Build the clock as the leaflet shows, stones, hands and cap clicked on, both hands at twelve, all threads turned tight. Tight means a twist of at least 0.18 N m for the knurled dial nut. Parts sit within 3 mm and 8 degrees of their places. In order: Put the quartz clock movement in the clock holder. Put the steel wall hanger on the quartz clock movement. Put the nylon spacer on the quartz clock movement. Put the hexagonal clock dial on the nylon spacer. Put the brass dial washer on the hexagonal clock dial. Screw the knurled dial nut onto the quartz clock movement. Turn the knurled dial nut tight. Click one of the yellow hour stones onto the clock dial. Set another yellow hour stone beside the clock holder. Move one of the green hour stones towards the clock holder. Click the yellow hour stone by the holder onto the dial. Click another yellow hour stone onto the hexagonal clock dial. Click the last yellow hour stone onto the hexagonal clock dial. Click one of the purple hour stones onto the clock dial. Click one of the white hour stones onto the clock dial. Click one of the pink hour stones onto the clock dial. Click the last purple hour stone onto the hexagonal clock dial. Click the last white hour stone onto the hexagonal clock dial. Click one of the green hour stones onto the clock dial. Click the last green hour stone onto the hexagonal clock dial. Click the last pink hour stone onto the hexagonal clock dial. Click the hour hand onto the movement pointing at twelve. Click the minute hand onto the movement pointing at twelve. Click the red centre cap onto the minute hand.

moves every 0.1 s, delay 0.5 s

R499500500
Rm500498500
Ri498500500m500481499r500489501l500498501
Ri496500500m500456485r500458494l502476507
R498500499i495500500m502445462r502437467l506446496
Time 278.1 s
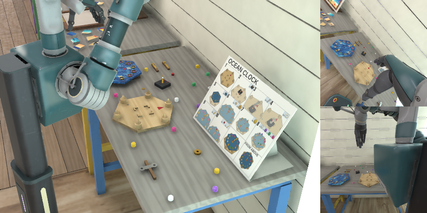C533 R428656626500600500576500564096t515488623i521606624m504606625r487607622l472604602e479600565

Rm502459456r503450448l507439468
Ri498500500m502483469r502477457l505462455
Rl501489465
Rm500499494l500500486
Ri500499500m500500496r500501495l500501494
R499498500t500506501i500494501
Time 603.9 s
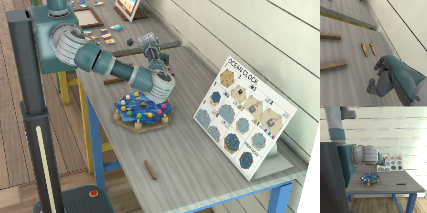C533 R491747707500600500551500586016t517525607i517568608m507543574r490541566l479539559e494708607

R494501539500519499500e485488551
R494501539500519499500e487477551
R496500534500517499500e487475544
R496500526501513499500e485485534
R498499513501508499500
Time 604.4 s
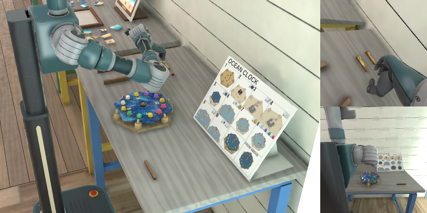C533 R488748727499600500577501564016t517525607i517568608m507543574r490541566l479539559e487710633

R499499504
hold
R499500499
hold
hold
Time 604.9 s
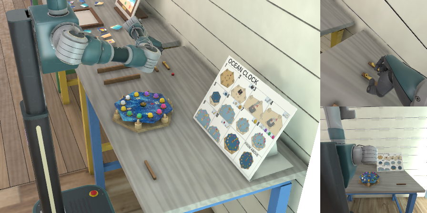C533 R486749744500600500592500540016t517525607i517568608m507543574r490541566l479539559e481701652

hold
hold
hold
R500499499
hold
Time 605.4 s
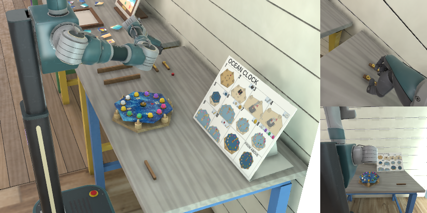C533 R486748744500600500592500539016t517525607i517568608m507543574r490541566l479539559e481701652

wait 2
R501509498
R502518497
R503523496
R502521497
R501518497
R500513498500500500500
R499507499
hold
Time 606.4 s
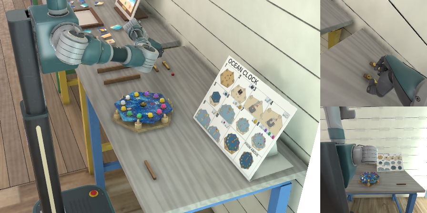C533 R487754744500600500592500539016t517525607i517568608m507543574r490541566l479539559e480704651

hold
hold
hold
hold
hold
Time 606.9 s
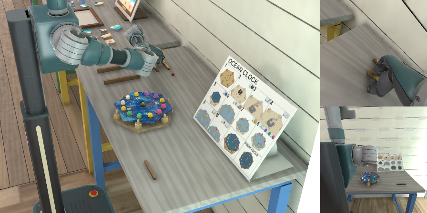C533 R488760743500600500592500539016t517525607i517568608m507543574r490541566l479539559e479707650

Rt500505500i501495500
R499499500
Ri501495500
Rt500502500i500495500
Rt500502500i500495500
Rt500502500i500495500
Rt500503500i501495500
Rt500504500i501495500
Ri500497500
Rt500501498i500498498r500500499
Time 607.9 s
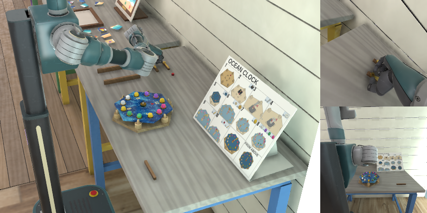C533 R488760743500600500592500539007t517530607i518561608m507543574r490541566l479539559e479707650

Rt501502497i501497497m500500497r500500497l500500498
Rl501500497
R499499500t501504498i501496498m500500497r500500497
R499497500t500504499m500500497r500500497l501501497
R499495500t499503499i500495499m500500497
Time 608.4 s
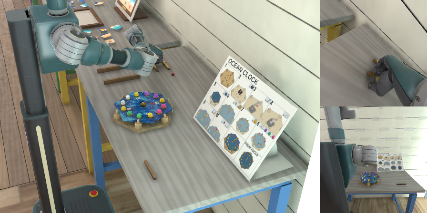C533 R488760743500600500592500539002t517533607i518557609m507543574r490541566l479539559e479707650

R499495500t499501499i500497499m500500497r499500497l500500498
R499496499m500501498r499501498l500501499
hold
Rr500501500
hold
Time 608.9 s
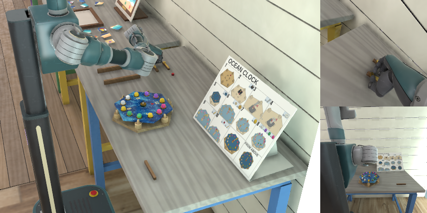C533 R488759743500600500592500539002t518534606i519557608m507543569r491541562l479539556e479706650

hold
hold
Rt500501499m500500501
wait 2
R499486495500498500500e509492495
R498474488500494500500
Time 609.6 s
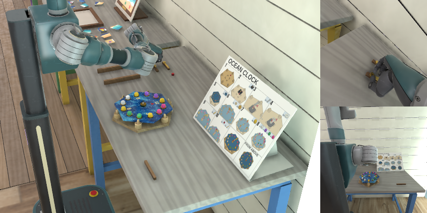C533 R488758743500600500592500539002t518533606i518557608m507544567r490541560l479541554e479706650

R498474474500488500500
R496484461500483500500t500502499i501496498
R496491453500481500500m500500499
R495494453500480501500t500503499i501495498r500500499l500500499e523497445
R495496454499480501500i501495497m500500498r500501498e520494444
R495496454499479501500t501504498m500500497r500501497l500501498e516492444
R495496454499479500500i501495497e512492443
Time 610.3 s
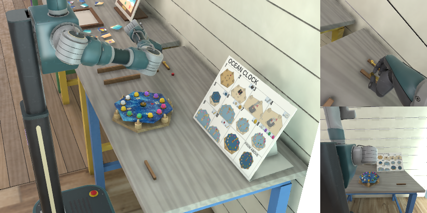C533 R487750734501600500586499552002t518533606i519557608m507544568r490541560l479541554e488704640

R495495454500480500500m500501498r500501498l500501498e508490443
R495495454500480501500e505488443
R495495454500480501500e501486444
R495496455500480500500e498484444
R495496455499480500500
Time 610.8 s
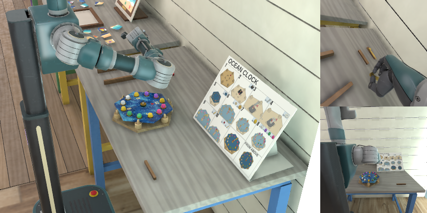C533 R485747710501600500563500578002t518533607i519556608m507544564r490542558l478541552e497701612

R495496455499480501500
R495495455499479501500
R495496454500479501500
R495495454500480500500
R496495454500480500500
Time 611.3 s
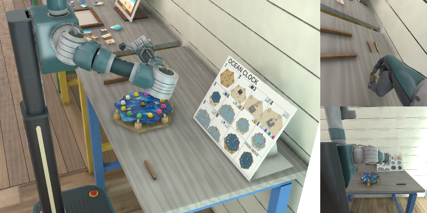C533 R483745687501600500532499595003t518533607i519556608m507545564r490543556l478542551e498694584

R495495455499480500500
R495496455499480501500
R495496455499480501500
R495496456499481501500
R496498461499483500500
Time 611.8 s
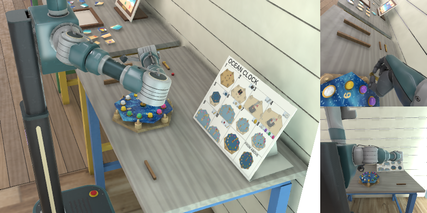C533 R481743664501600500497500600003t518533607i519556608m507545564r490543556l478542551e489684558

R497505473499487500500
R498511485499492501500
R498509494
R499504498
hold
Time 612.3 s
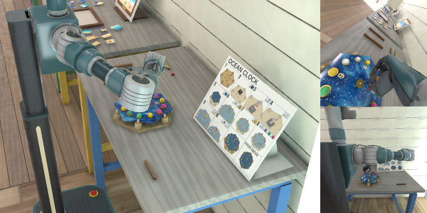C533 R479741642501600500465500594003t518533607i519556608m507545564r490543556l478542551e476678541

hold
hold
hold
hold
hold
hold
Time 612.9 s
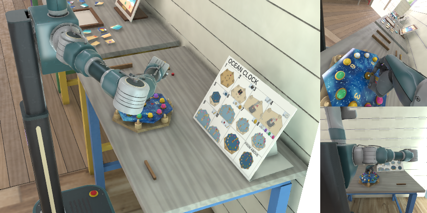C533 R479744637500600500459500591003t518533607i519556608m507545564r490543556l478542551e474678540

R498499502
hold
R498500502
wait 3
R499500501500504499500
R499500502500507499500
R499502502500506500500
R499503501
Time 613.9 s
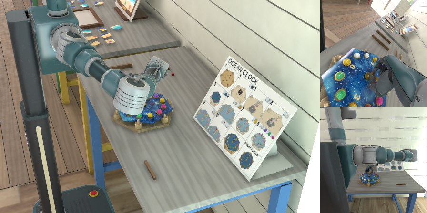C533 R479744638500600500459500591003t518533607i519556608m507545564r490543556l478542551e474678540

R499505501
R499507501e501498500
R498508501
R499507500
R498505500
hold
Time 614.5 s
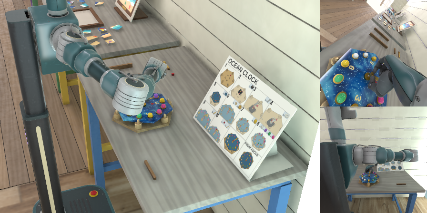C533 R479745638500600500465500594003t518533607i519556608m507545564r490543556l478542551e474678539

hold
hold
hold
hold
hold
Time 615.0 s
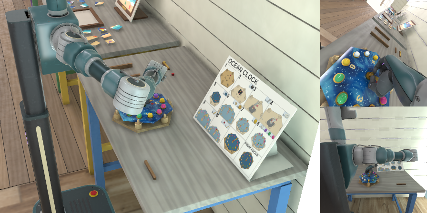C533 R479747638500600500465500594002t518533606i519557608m507545564r490543556l478542551e474678540

R499501500
R499500499
hold
R499501500
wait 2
R498500501
R498500500t499503498m500500499
Rt499502498i500497498m500499501r500500501l500499501
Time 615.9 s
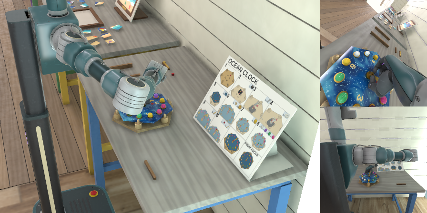C533 R479747638500600500465500594002t518533607i519557608m507545564r490543556l478542551e474678540

R499500500t499501499m500499502r500499502l501499502
Rt500501499m500499503r500499503l501499503
R499500501m500500503
hold
hold
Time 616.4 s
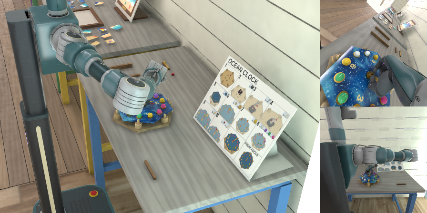C533 R479748638500600500465500594002t518533607i519556608m507545563r490543556l478542551e474678540

hold
hold
hold
R499503501
R499505501
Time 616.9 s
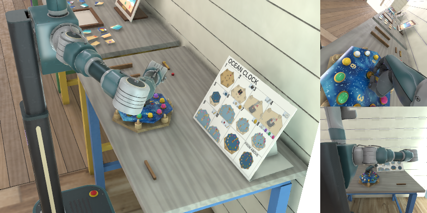C533 R479748638500600500465500594002t518533607i518557608m507544567r490542560l479541554e474678540

hold
hold
hold
Rt500502499i501496499
Rt500503499m500500499r500500499l500500499
Ri501495498m500500498
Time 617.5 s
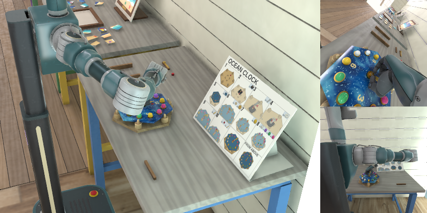C533 R479749638500600500465500594002t518534606i519557607m507544567r490542560l479541554e474679540

R498502500t500504498m500500497r499501498l500501498
Rr499501498
Rm500501498r500501498l500501498
Rr500500498
hold
R498501500
R498499500
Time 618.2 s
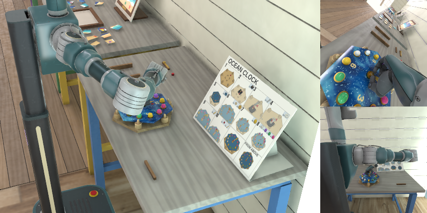C533 R479749638500600500465500594002t518534606i519557608m507544564r490543557l478542552e474679540

R498499501500499500500
R498499501500496500500
R499500501500496500500t500502499i501496498
R499502501t500501499m500499502r500500502l501499502
Rm500499503r500499503
R498502500m500499503r500499503l501499503
hold
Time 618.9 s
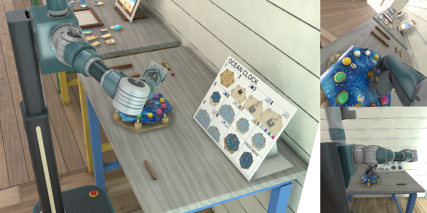C533 R479748638500600500464500593002t518534606i519557608m507545563r490543556l478542551e475679540

Rt500502499
Ri500495498r500500499l500500499
Rt500503499m500500499
Rt500504498m500501498r500501498l500501498
Rm500500497r500501498
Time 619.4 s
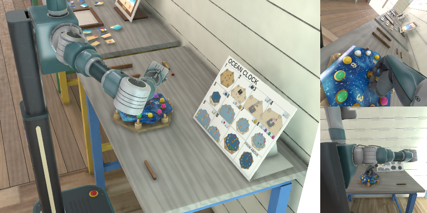C533 R479749638500600500461500592002t518534606i519557608m507544566r490542559l479541554e475679540

Rm500501498r500501498
Rm500500498l500500499
hold
hold
hold
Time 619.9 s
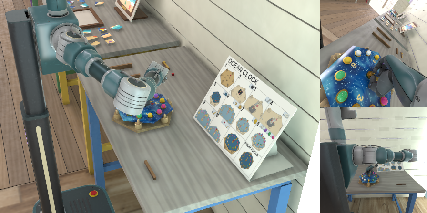C533 R479749638500600500461500592002t518534606i518557608m507545565r490542558l478541552e475679540

R499503501
R499505501
R499507501
R498509500
R498509500
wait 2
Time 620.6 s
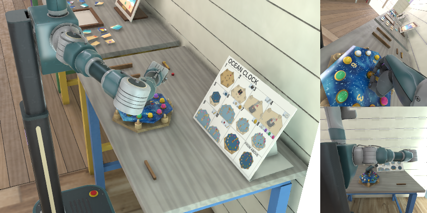C533 R479749638500600500461500592002t518534606i518557608m507545563r490543557l478541551e475679541

R498500499
R498495499
R497495500
hold
Rt502502499i501496498
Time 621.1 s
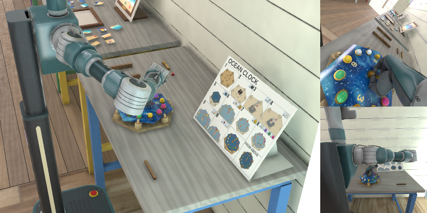C533 R479750638500600500461499592000t517534605i519555606m507545563r490543557l478541551e475680541

R498501501t502503499i501495498
hold
hold
R498500500
hold
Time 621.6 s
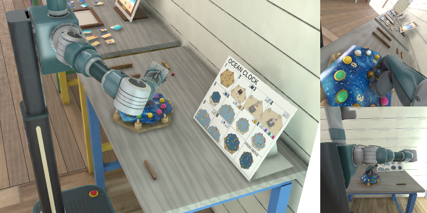C533 R479749638500600500461500592001t517534606i519556608m507545563r490543557l478541551e475679541

hold
hold
hold
R498500500500503499500t501505497i501494496
R498500500500506499500t501506497i501493496
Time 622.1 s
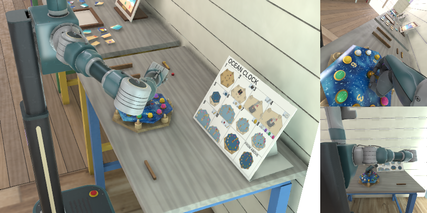C533 R479749638500600500461500592001t517534606i519555608m507545563r490543557l478541551e475679541

R498499500500505500500t501508497i501492496
hold
hold
Rt502507497i502492496
R497500500
hold
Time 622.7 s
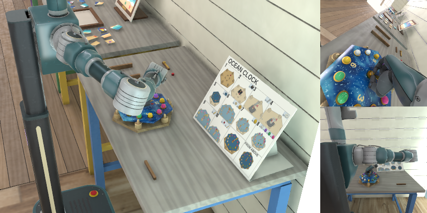C533 R480749638500600500466500594000t517535606i519555607m507545563r490543557l478541551e474679540

hold
R497501500500502500500
R498502499500503500500
R497504499
R497506499
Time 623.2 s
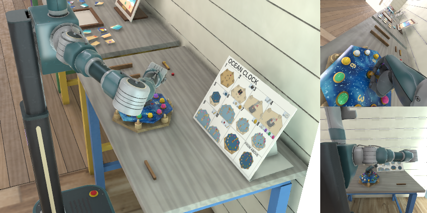C533 R480749638500600500467500594000t517535606i520555608m507545563r490543557l478541551e474679540

R497508500
R497509499
hold
hold
R497502499
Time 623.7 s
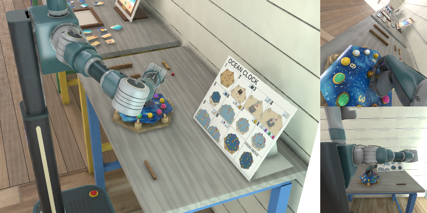C533 R480750638500600500469500595000t516535606i520554607m507545563r490543557l478541551e474679540

R497497499
R497497499
R497498499
R497500499
R498502500
hold
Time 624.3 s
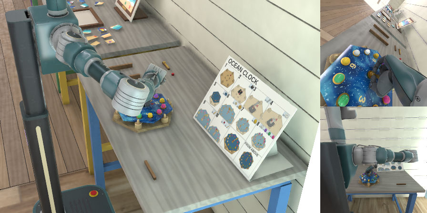C533 R480750638500600500469500595000t516535606i520554607m507545563r490543557l478541551e474679540

hold
hold
hold
hold
hold
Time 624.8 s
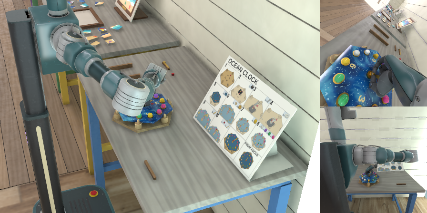C533 R480750638500600500469500595000t516535606i520554608m507545563r490543557l478541551e474679540

hold
R498500499500508500500t502510495i500490494
R498500498500514500500
R497501498500512500500
R497501498t504509496
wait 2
Rt506508496i495490493r500501499
hold
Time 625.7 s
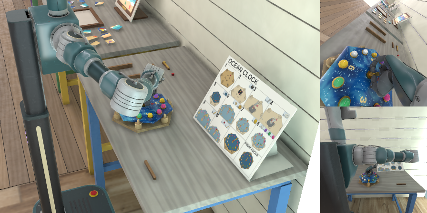C533 R480750638500600500482500598000t514537605i526553607m507545563r490543557l478541551e472679538

hold
hold
hold
R497499500
R497499500500501499500
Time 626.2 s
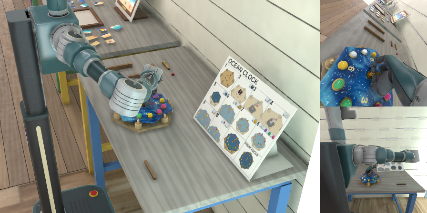C533 R480750638500600500482500598000t515537605i521554607m507545563r490543556l478541551e472679538

R497499499500506499500
R497499499500512500500
R496499499500515500500
R496500499500515500500
R496500499500515500500
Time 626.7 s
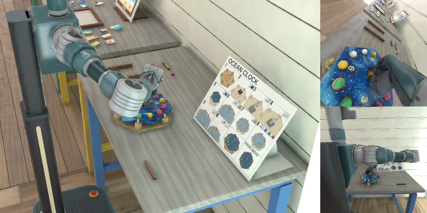C533 R480750638500600500484500599000t517536606i520554607m507545563r490544556l478541551e472679538

R497500499500515500500
R496501500500510500500
R496502500
hold
hold
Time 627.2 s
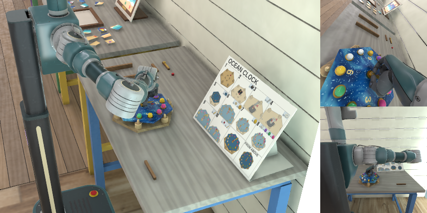C533 R480750637500600500506500600000t517536606i520554607m507545563r490544556l478541551e469679536

hold
hold
hold
Rt502508497
hold
